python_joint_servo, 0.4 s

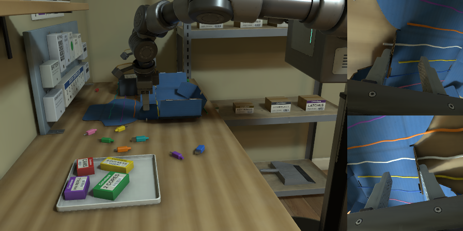R joints 98 15 -117 52 -60 40 -52, 670 -166 65, -5 38 -92, 13 -92 -38, 46. L joints 99 11 -113 70 -50 23 -15, 641 46 67, 5 -38 -92, 12 -92 38, 46. Torso joints 704. Base. Camera 489 1053 371, 6 -94 -33, -100 -5 -2
right.servo_j([1.706, 0.266, -2.043, 0.912, -1.042, 0.695, -0.910])
right.gripper.move(0.046)
left.servo_j([1.728, 0.200, -1.972, 1.227, -0.878, 0.398, -0.269])
left.gripper.move(0.046)
torso.move(0.704)
base.move(0.000, 0.000, 0.000)

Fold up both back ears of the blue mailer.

right.servo_j([1.664, 0.275, -1.960, 0.922, -0.999, 0.718, -0.879])
right.gripper.move(0.038)
left.servo_j([1.679, 0.192, -1.916, 1.201, -0.805, 0.387, -0.266])
left.gripper.move(0.037)
